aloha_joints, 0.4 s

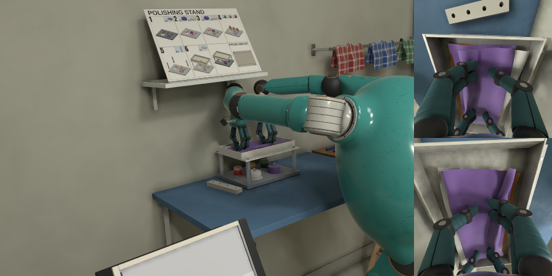R joints 118 17 -92 29 111 -91 -145, 627 -11 149, -7 0 -100, -100 -1 7, 16, tips 0 -17 145, 12 16 147, -12 16 147. L joints 107 36 -69 50 -89 97 36, 631 129 150, -7 0 -100, 100 -1 -7, 16, tips 0 17 145, 12 -16 146, -12 -16 146. Torso joints 426. Base. Camera -725 1092 558, 84 -50 -21, -52 -85 -7
[1.872, 0.635, -1.209, 0.867, -1.557, 1.698, 0.624, 0.13, 0.000, 0.017, 0.145, 0.012, -0.016, 0.146, -0.012, -0.016, 0.146, 2.067, 0.304, -1.598, 0.505, 1.943, -1.585, -2.538, 0.13, 0.000, -0.017, 0.145, 0.012, 0.016, 0.147, -0.012, 0.016, 0.147, 0.426, 0.000, 0.000, 0.000]

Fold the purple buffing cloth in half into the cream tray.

[1.866, 0.634, -1.211, 0.867, -1.559, 1.692, 0.624, 0.13, 0.000, 0.018, 0.145, 0.012, -0.016, 0.147, -0.012, -0.016, 0.146, 2.063, 0.305, -1.597, 0.508, 1.940, -1.580, -2.536, 0.13, 0.000, -0.017, 0.145, 0.012, 0.016, 0.146, -0.012, 0.016, 0.146, 0.426, 0.000, 0.000, 0.000]
